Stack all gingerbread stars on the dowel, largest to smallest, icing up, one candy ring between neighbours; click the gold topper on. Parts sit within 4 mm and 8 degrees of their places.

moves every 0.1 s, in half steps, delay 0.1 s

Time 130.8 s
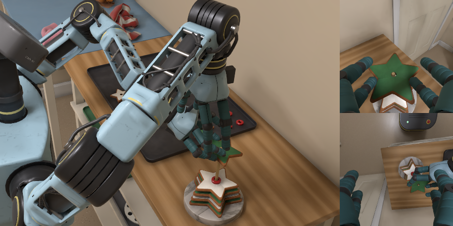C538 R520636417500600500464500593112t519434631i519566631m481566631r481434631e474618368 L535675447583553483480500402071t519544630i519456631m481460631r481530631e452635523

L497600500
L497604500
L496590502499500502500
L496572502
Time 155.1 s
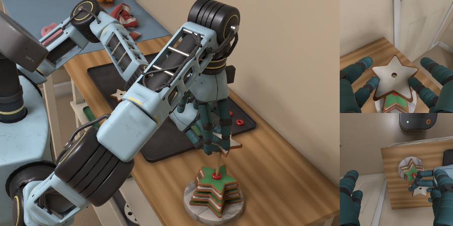C538 R520636417500600500464500593112t519434631i519566631m481566631r481434631e474618368 L535669448583553483480500402071t519544630i519456631m481463632r481528631e452635524

hold
L498498503
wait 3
L496500502
L496504499
L495508496
L495510496
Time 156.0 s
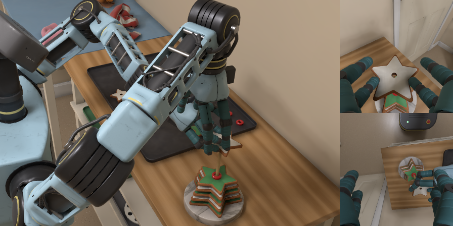C538 R520636417500600500464500593112t519434631i519566631m481566631r481434631e474618368 L535669448583553483480500402071t519544630i519456631m481463632r481528631e452635524

L495512496
L496512499
L496514499
L497514500
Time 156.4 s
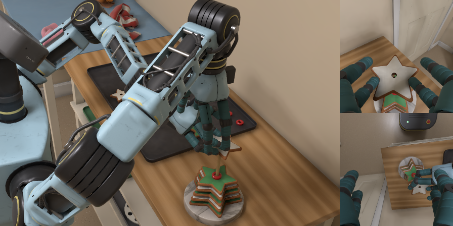C538 R520636417500600500464500593112t519434631i519566631m481566631r481434631e474618368 L535671447583553483480500402071t519544630i519456631m481463632r481528631e452635524

L497514500
hold
hold
hold
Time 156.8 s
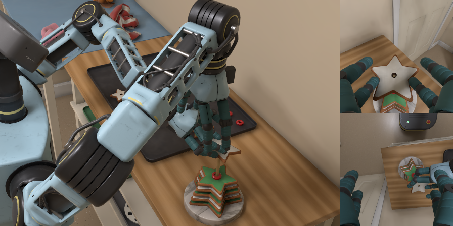C538 R520636417500600500464500593112t519434631i519566631m481566631r481434631e474618368 L535674447583553483480500402071t519544630i519456631m481463632r481528631e453636524

hold
L497512500
L497528500
L496552502
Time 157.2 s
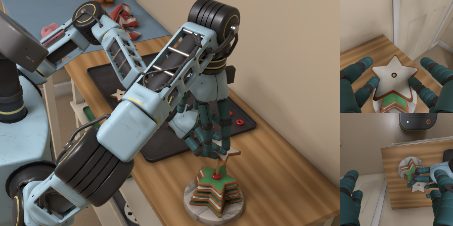C538 R520636417500600500464500593112t519434631i519566631m481566631r481434631e474618368 L535675447583553483480500402071t519544630i519456631m481463632r481528631e453636524

L496570502
L496584502e518528496
L497586500
L496576499
